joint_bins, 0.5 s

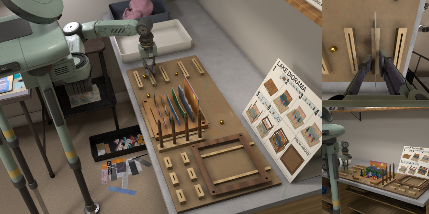R joints -84 96 81 120 80 95 61, 607 163 70, 0 0 -100, -99 14 0, 20. Torso joints 617. Base. Camera 117 -1370 1126, 25 73 -63, 92 -39 -9

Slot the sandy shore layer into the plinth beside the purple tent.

128 125 134 130 134 124 126 42 128 128 128 128
